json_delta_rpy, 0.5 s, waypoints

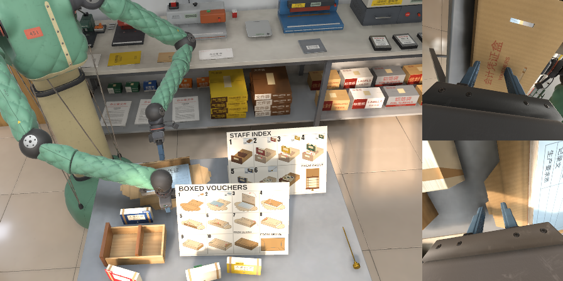R 848 127 21, -12 6 -99, -90 41 14, 36. L 647 221 89, 59 -27 -76, 69 -32 65, 55. Base. Camera 1770 -181 1372, -60 36 -72, 56 83 -5

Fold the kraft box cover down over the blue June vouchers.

{"right": {"position": {"x": 1.1, "y": -0.2, "z": -0.8}}, "left": {"position": {"x": -23.9, "y": 11.6, "z": -26.2}}}
